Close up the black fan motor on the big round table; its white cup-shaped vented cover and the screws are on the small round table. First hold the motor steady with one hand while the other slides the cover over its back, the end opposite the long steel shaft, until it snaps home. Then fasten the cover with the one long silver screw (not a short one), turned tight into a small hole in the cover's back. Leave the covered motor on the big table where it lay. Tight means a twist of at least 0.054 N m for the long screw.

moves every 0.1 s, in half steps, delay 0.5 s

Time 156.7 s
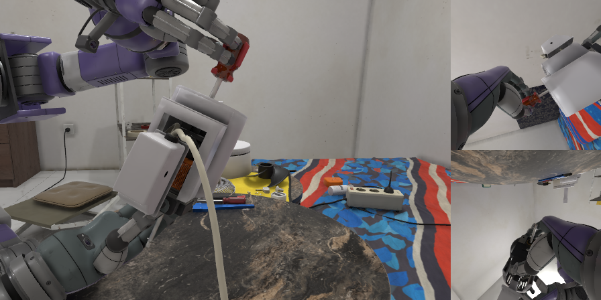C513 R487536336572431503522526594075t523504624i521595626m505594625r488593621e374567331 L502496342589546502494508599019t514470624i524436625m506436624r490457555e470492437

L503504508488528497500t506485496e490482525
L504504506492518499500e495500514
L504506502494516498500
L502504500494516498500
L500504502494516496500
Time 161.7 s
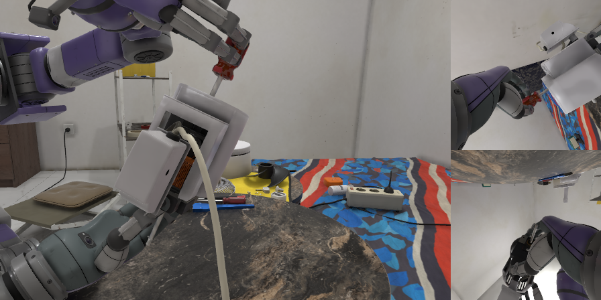C513 R487536336572431502522526594075t523504624i521595626m504594625r488593621e374566331 L502495342577546545455489588019t516470624i524436625m506436625r490457555e464484413

L495504512481546493500t503485496m500506498
L495504510481548493500
L497504510479552494500
L497504512479556494500
L499506514477560492500e499542610
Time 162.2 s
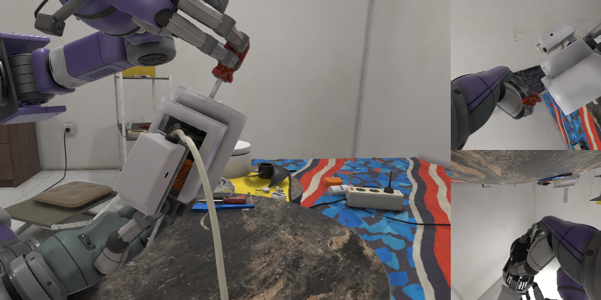C513 R487536336572431502522526594075t523504624i521595626m504594625r488593621e374566331 L502496341581546536463493593019t514470624i524436625m506436625r490457555e465485416

L499508512477562492500e490538605
L499510512477564492500e484530596
L499510512477562492500e480510578
L501508510482544495500e484484547
L505504508488524497500e490478525
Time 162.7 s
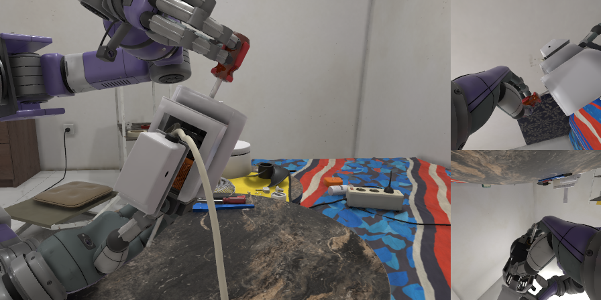C513 R487536336572431503522526594075t523504624i521595626m505594625r488593621e374566331 L502496342590542486510512599019t514470624i523436625m506436625r490457555e470494441

L504506504494516498500e497496508
L502506504494514498500t505485496m500506497
L502506502494514498500
L500506502496514498500
L502506502496516498500
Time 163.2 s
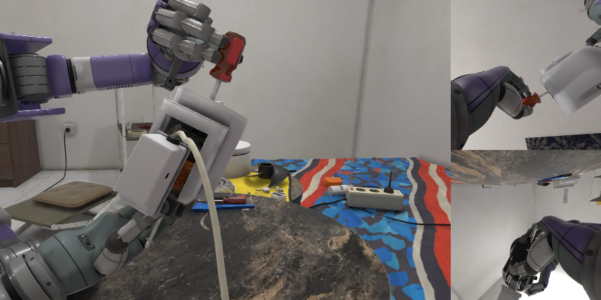C513 R487537336572431503522526594075t523504624i522595626m505594625r488593621e374566331 L501496343573529438556527579019t513470624i523436625m506436625r490457555e466498463

L500506502494518498500e503546492
L502506502492526497500
L502506504487536493500
L506508505481544493500e505586441
L508508505479548494500e504580421
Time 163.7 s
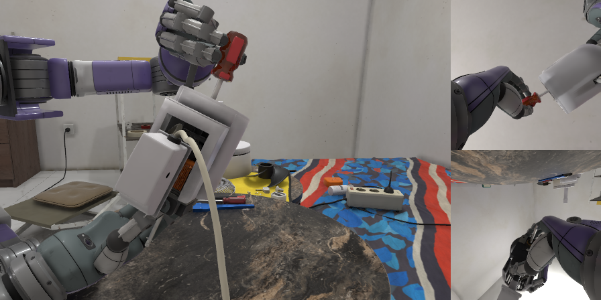C513 R487536336572431502522526594075t523504624i522595626m505594625r488593621e374566331 L502496344565524428566530569019t514470624i523436625m506436625r490457555e466504464

L508508505481548491500t506485496e503556407
L508508503481548491500e502532398
L506506502484538495500e503508409
L502502500492520499500
L502494500e500498476
